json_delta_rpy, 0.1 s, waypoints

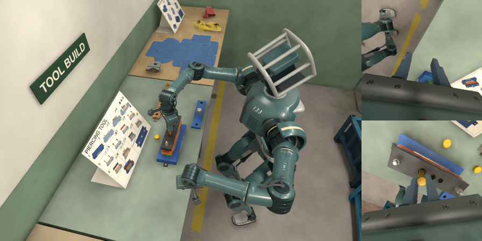R 524 -26 180, 0 0 -100, 34 -94 0, 18. L 469 296 142, -2 -26 -97, 100 -8 0, 42. Base. Camera 553 790 1122, -7 -67 -74, -99 12 -2

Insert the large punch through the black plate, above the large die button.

{"right": {"position": {"x": 0.1, "y": -0.2, "z": -6.6}, "rotation": {"roll": 0.1, "pitch": 0.0, "yaw": 0.0}, "grip": 0.00}, "left": {"position": {"x": -0.5, "y": -0.5, "z": 0.5}, "rotation": {"roll": -0.2, "pitch": 0.0, "yaw": 0.0}}, "base": {"forward": 0.3, "left": -0.3, "turn_left": 0.0}}
